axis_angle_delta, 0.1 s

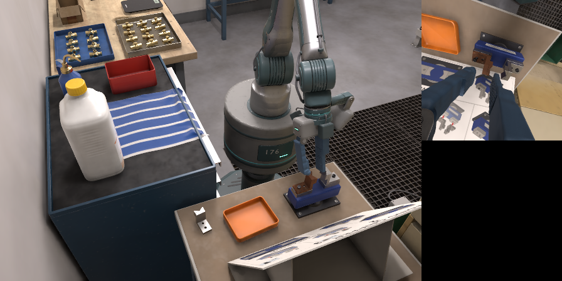R 499 -30 151, 36 6 -93, -15 99 0, 33. Base. Camera 1045 -416 841, -71 12 -69, 19 98 -2

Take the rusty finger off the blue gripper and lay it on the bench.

position: 0.1 -0.2 -2.1
